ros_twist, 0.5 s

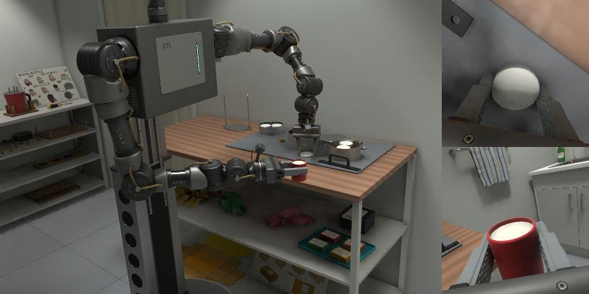R 476 137 932, 80 61 0, 61 -80 0, 47. L 299 543 822, 0 0 -100, -96 -29 0, 53. Base. Camera 1043 -1014 1438, -58 75 -32, 80 59 -7

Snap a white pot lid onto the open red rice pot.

right_twist: {linear: {x: 0.000, y: 0.000, z: 0.000}, angular: {x: 0.00, y: 0.00, z: 0.00}}
right_gripper: {position: 0.038}
left_twist: {linear: {x: 0.028, y: -0.072, z: 0.095}, angular: {x: -0.01, y: 0.01, z: 0.06}}
left_gripper: {position: 0.041}
cmd_vel: {linear: {x: 0.000, y: 0.000}, angular: {z: 0.000}}
